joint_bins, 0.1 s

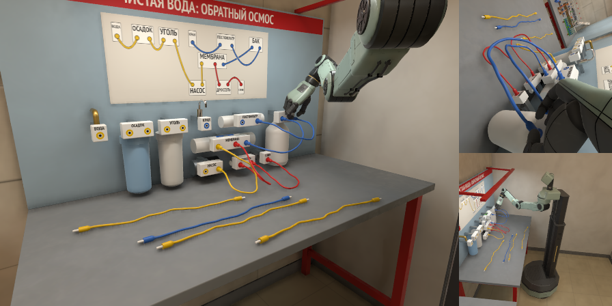R joints 58 66 46 39 -109 -129, 568 -557 249, 40 -29 -87, 28 94 -19, 11, tips 22 35 128, 23 78 131, 8 52 90, -13 49 80. Torso joints 605. Base. Camera -41 609 396, 64 -73 -24, -76 -65 -1

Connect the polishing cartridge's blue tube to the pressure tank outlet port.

128 127 128 128 128 128 5 129 134 126 130 123 126 128 128 126 128 128 126 128 128 128 128
